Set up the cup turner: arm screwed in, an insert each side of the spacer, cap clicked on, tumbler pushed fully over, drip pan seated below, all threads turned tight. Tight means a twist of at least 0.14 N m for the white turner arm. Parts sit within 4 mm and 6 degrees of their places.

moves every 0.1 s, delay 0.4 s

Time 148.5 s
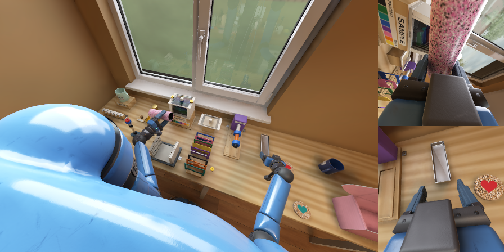C552 R632694339527565571594500465078e568652233 L469652390561495579484401506059e462654269

L553504487524515526500
L550505488524517525500
L548505488524518524500
L547506487524519523500
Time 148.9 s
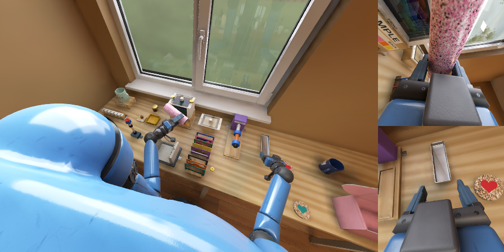C552 R632694339527565571594500465078e568652233 L494654386574500567527408471059e462654267

L545507487524520522500
L543508488524521521500
L541508488525522520500
L539508486525523518500
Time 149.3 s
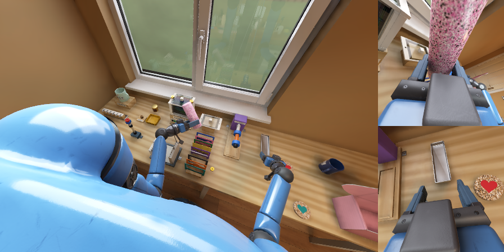C552 R632694339527565571594500465078e568652233 L516656380587511548545441432059e462654272

L537508484524524517500
L534509481524525516500
L531510478524526515500
L527512473525526514500
